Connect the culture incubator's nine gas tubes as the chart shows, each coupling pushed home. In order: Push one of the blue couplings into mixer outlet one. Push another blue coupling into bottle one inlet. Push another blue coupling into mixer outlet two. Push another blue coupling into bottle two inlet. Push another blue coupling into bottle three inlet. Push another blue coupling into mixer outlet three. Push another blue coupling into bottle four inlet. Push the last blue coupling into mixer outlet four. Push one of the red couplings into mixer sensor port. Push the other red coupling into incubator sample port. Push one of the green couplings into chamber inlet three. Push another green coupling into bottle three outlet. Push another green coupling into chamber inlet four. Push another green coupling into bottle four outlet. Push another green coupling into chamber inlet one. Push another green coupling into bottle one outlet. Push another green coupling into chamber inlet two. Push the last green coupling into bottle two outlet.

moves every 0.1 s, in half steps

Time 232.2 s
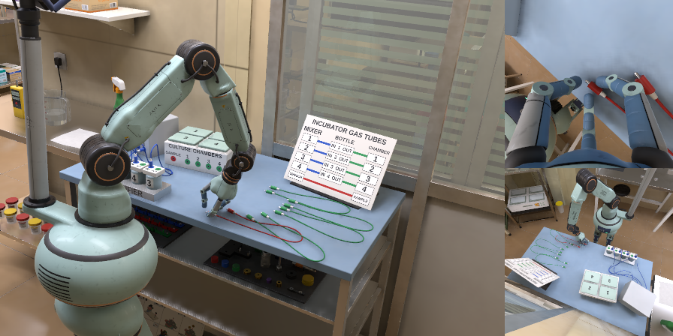C525 R479713637458588522578547459026t500479647i518511647m482511647e470580610

R500486500
R498478499
R498476499
R500478500
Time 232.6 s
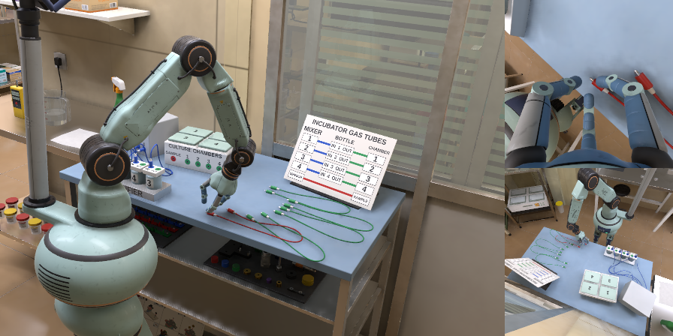C525 R479708637458588522578547459026t500479647i518511647m482511647e467577608

R502486501
hold
hold
hold
R510486500500504497500
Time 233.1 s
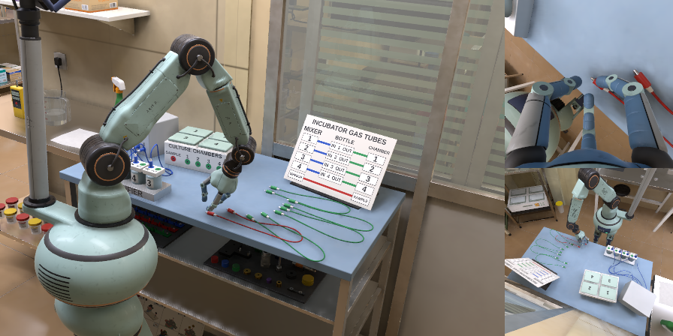C525 R479707637458588522578547459026t500479647i518511647m482511647e466576608

R522468502498508493500t500501500i499499500m501500500
R533452504496512489500t500504499i495497498m505497498
R542450506493514486500t500503500i497498500m503498500
R552482506490518484500t500503499i496498498m504497498
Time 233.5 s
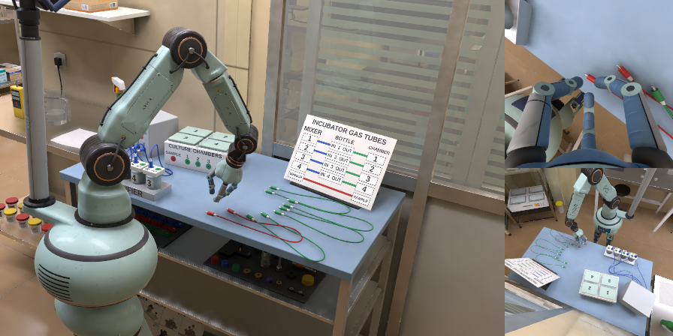C525 R486698637467592522578540452020t500482646i515509646m485509646e460570605

R559520507487518484500t500499501i501501501m499500501
R551542508489516488500t500500501i501500501m500500501
R535544505492512491500m499501501
R522536502495508493500
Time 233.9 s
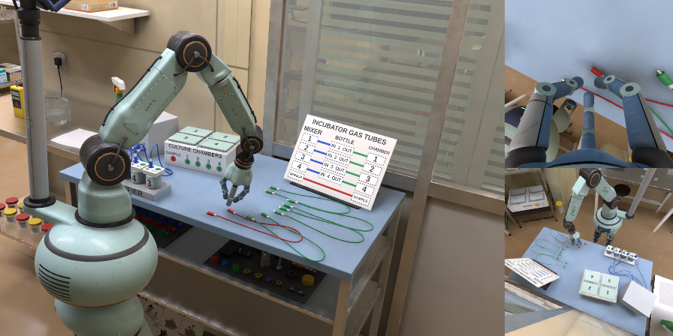C525 R497705639477596518574529440020t500482647i516509647m484509647e464575608

R514522501497504495500
R507510501498502496500
hold
R500500500
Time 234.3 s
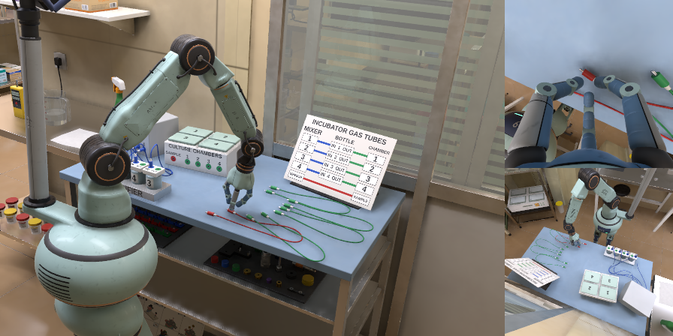C525 R499708639480597517574526438020t500482647i516509647m484509647e466576609

hold
R500502500
R499504502
R499508504
R499510504
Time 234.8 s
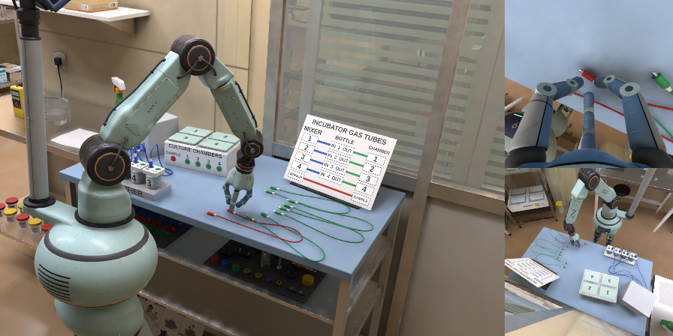C525 R499709639480597517574526438020t500482647i516509647m484509647e466577609

R501512506
R501510506
R498510506
R499510504
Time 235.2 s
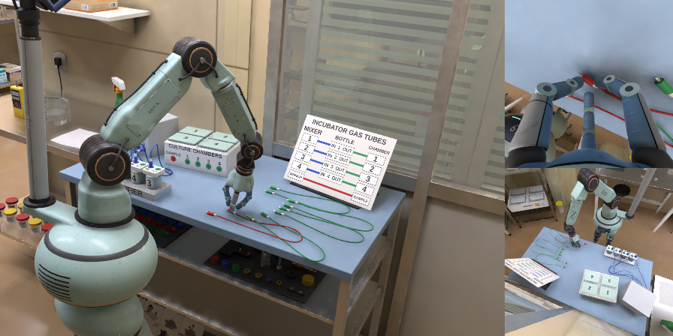C525 R498711641480597517574526438020t500482647i516509647m484509647e467579611

R500510503
R502508501
R500506500
R500506500
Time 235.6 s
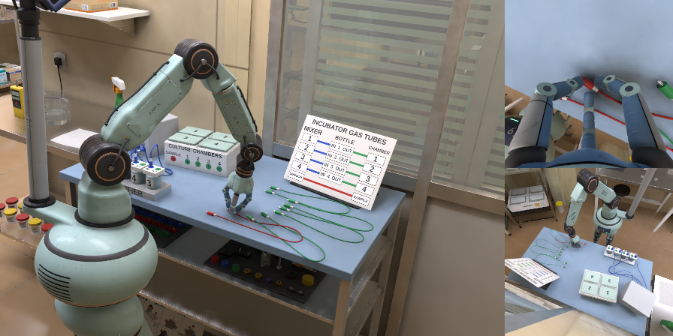C525 R499713641480597517574526438020t500482647i516509647m484509647e468580611

R500506500
R500508500
R500508500
R500500500
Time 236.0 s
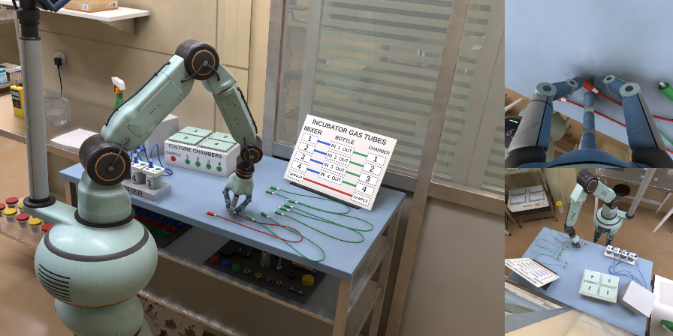C525 R499714641480596517574526438020t500482647i516509647m484509647e469581612

R500498500
Rt500500499
hold
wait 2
R500504500t500500501
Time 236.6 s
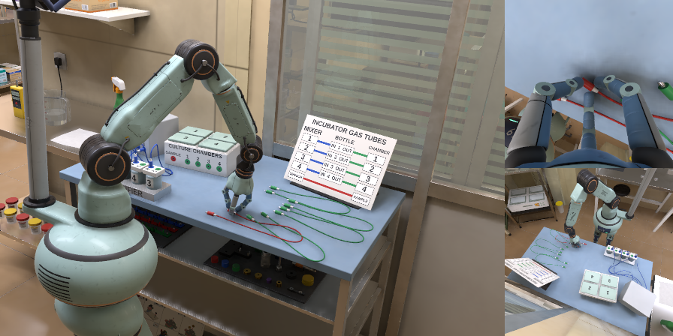C525 R499714641480597517574526438020t500482646i516509647m484509647e469580612

R500508500
hold
hold
R499506502
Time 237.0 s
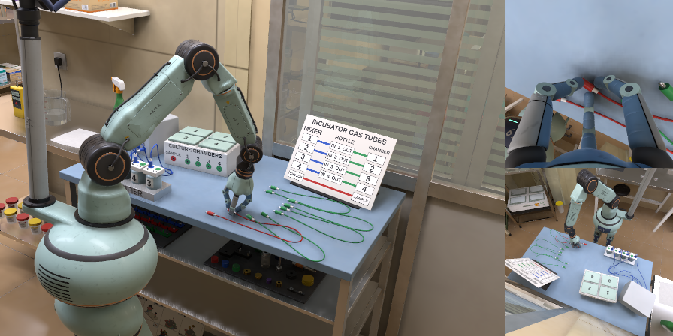C525 R498714641480596517574526438020t500483646i516509647m484509647e469581612

R496506502
R495506503t500499501
Rt500498501
hold
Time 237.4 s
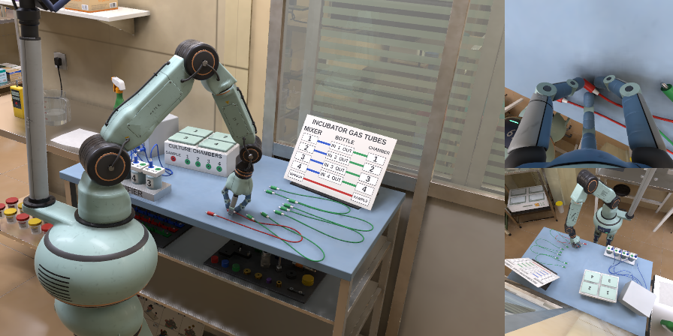C525 R498714641480596517574526438019t500484646i516509647m484509647e469581612

R499506502t500497501
hold
hold
Rt500498501
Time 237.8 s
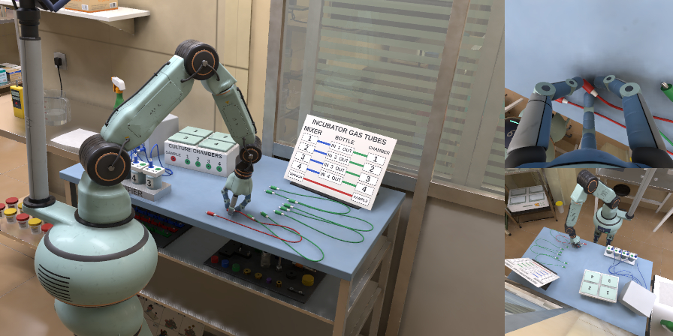C525 R498715642480596517574526438020t500482646i516509647m484509647e469581612

hold
Rt500499501
hold
hold
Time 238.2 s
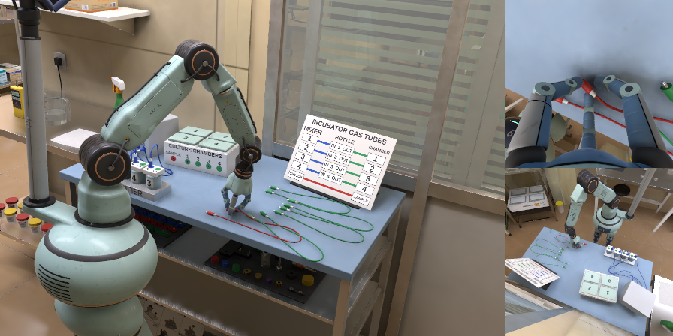C525 R498715642480596517574526438021t500481647i516509647m484509647e469581612

Ri495497500m504497500
hold
Rt500501500i495497500m505497500
Ri494497500m501500500
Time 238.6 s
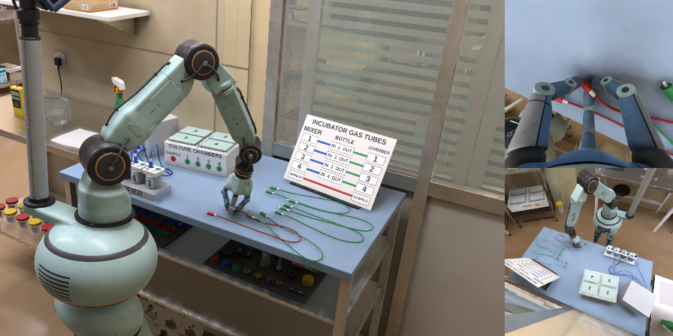C525 R498715642480596517574526438016t500480647i512506647m487507647e469581612

Ri494497499
Rt500503499i496498498m504498498
Rt500507497i493496495m510494495
hold
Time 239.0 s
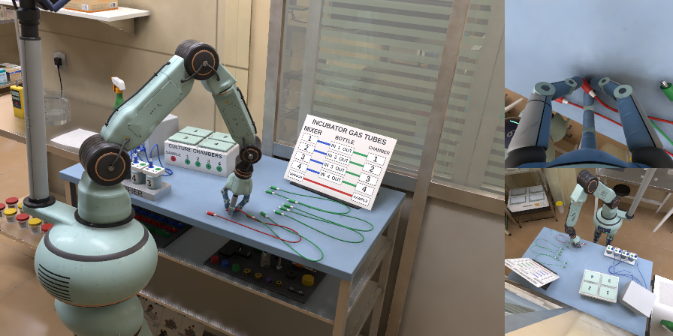C525 R498715642480596517574526438014t500481647i510505647m487507647e469581612

R500500500t500507497i492496495m510495495
R500492500t500507497i491495495m510494495
R500482500t500508497i490494494m511493494
R500468500t500507497i488494493m512493493
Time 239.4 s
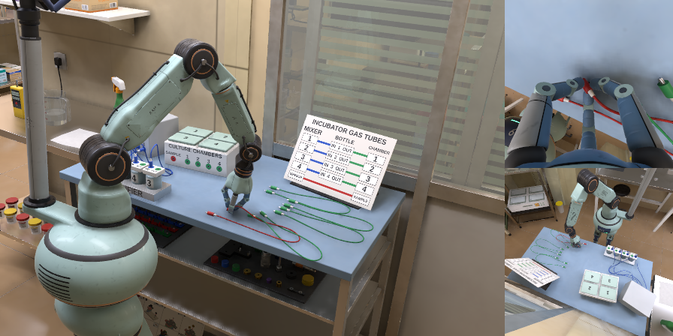C525 R498713642480597517574526438010t500484645i510504646m489505646e468579612

R500466500t500506498i487495493m513494493
R500480500t500507497i486495492m514494492
Rt500508497i485494492m515493492
Rt500509496i484494491m516492491
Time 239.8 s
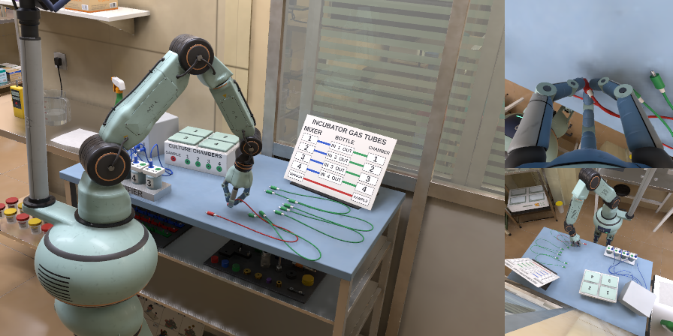C525 R498708642480597517574526438009t500485645i509504646m489505646e465577610

Rt500509496i483493490m517492490
Rt500510495i482493489m518491489
Rt500511495i481493488m519491488
Rt500511494i480492487m520490487
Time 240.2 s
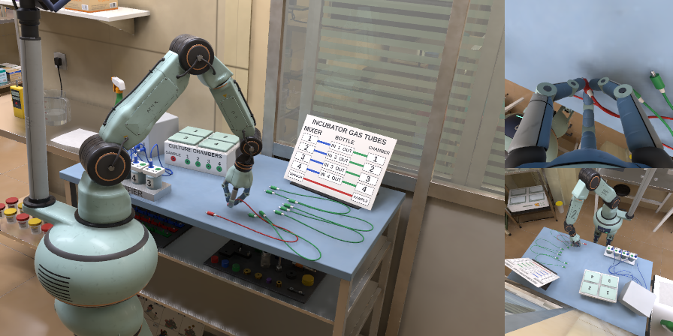C525 R498708642480597517574526438008t500485645i509504646m489505646e465577610

Rt500512494i479492486m521490486
Rt500512494i478491485m522489485
Rt500513493i477491484m523489484
R496492505500502500500t500514493i476490484m524488484
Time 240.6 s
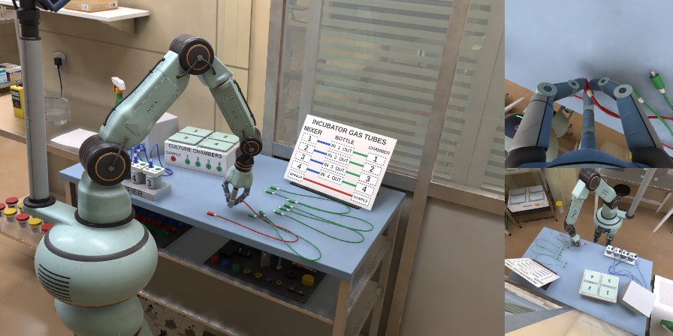C525 R498708642480597517574526438008t500486645i509504646m489505646e465577610

R493478512503506500500t500515492i475490482m525488482
R487464523505512497500
R481452533508516496500t500516491i473489480m527487480
R473444545510518498500
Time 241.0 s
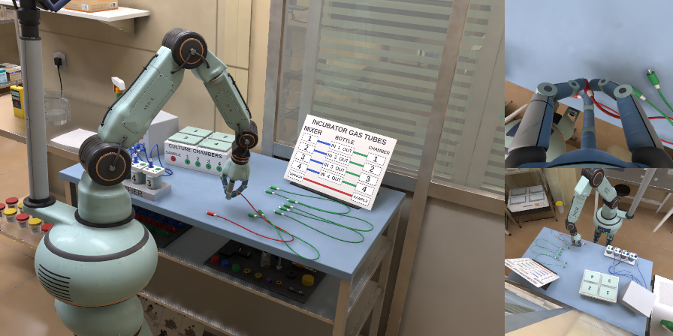C525 R495701647483596522569527433007t500486645i508504646m490506646e459572609

R465438559513522497500
R457440568513524497500
R451442576514526499500
R449450578514524499500
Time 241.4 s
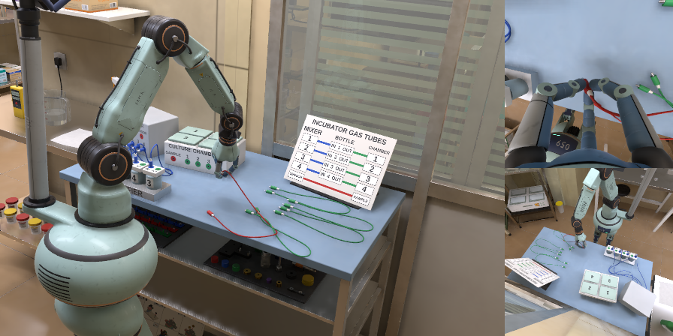C525 R486688661490594533557532425007t500486645i508504646m490506646e446564608

R448454579516524500500
R444456581516524500500
R441458581517522498500
R440462580517520498500t500515492i473490480m527487480
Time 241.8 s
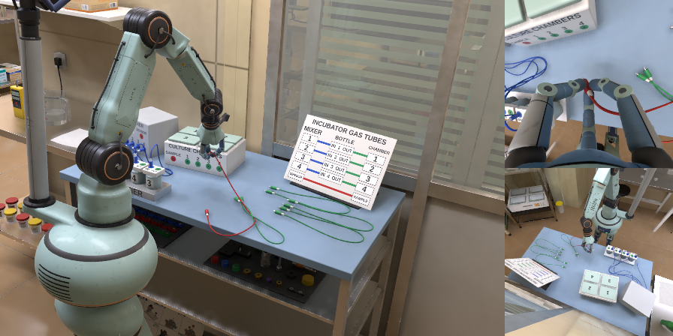C525 R474678679498590544544541420007t500486645i508504646m490506646e435559607

R437466580517522501500
R434468580517522501500
R433472579517520501500
R427474580517520501500
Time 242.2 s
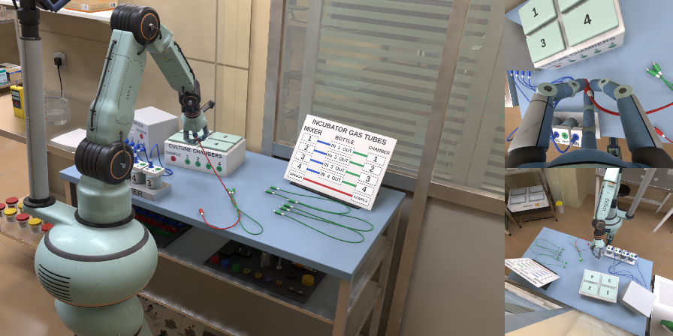C525 R460671697506584555530551419007t500486645i508505646m490506646e427558609

R425478576516520503500
R421482575514520501500
R418484575514520501500
R416488571513518503500
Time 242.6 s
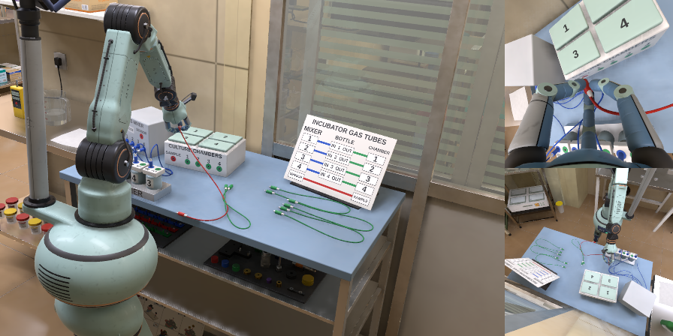C525 R443668713514577562517560422007t500486645i508505646m490506646e421559614

R414490567515518504500
R411490564516520503500t500514493i472490480m528487479
R408492565516520503500
R407498560514520501500
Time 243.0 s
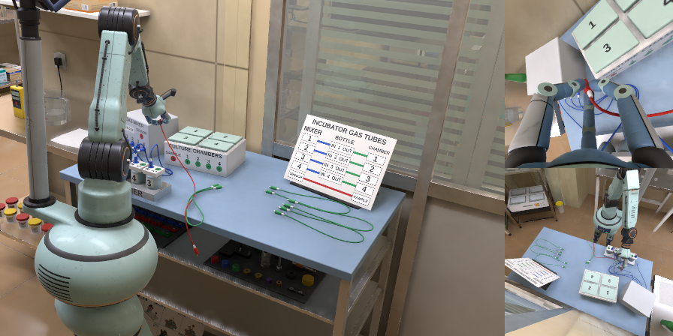C525 R424666727522571567504568427007t500486645i508505646m490506646e413562622

R406502558516520503500
R405506556516520503500
R404512554519522502500
R404520548520526501500
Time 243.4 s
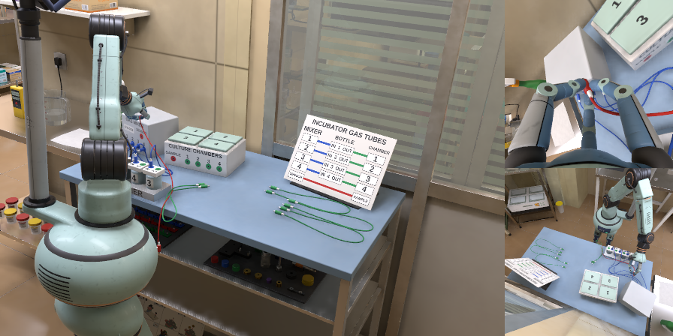C525 R404667739532563571492576436007t500486645i508505646m490506646e401570633

R404530545522528502500
R416550537522532502500
R437570523523534501500
R463580511521532499500
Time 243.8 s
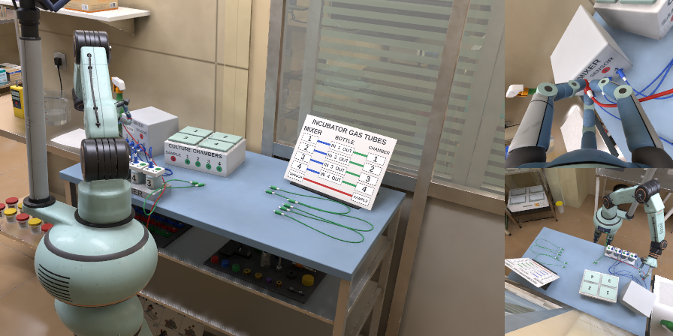C525 R387677747548553570477585452007t500486645i508505646m490506646e385586646

R493578499517528498500
R512566495511522499500
R519554492508518499500
R518542494507514498500
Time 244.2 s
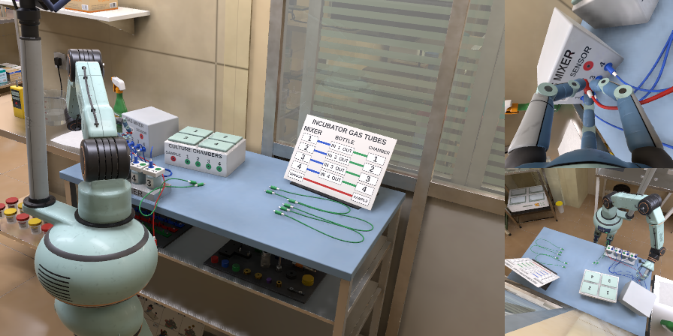C525 R388692746561546565470589465007t500486645i508505646m490506646e378600653

R513528497506508499500
R508516496503504500500
hold
hold
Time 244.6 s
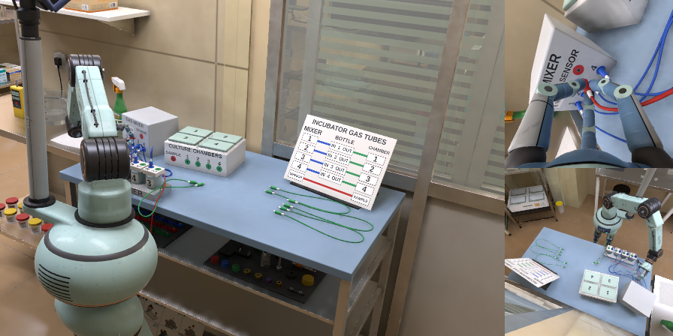C525 R390696746564544563469590469007t500486645i508505646m490506646e377604655

Rt500513493i472491479m529487478
hold
hold
Rm528487479
